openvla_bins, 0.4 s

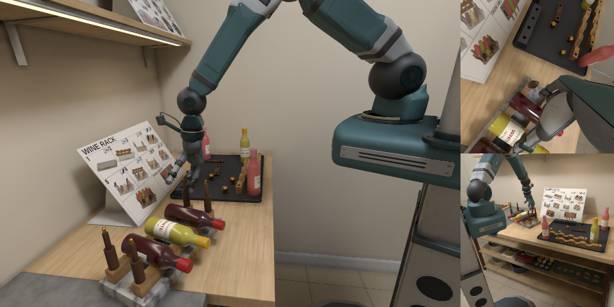R -138 91 652, -33 92 -22, 38 35 86, 70, tips 15 -12 123, 16 103 125, 6 43 77. Base. Camera 462, -4 -94 -34

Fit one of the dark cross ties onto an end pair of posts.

127 117 125 128 128 128 150 128 142 130 127 117 130 128 128 128 128 128 128
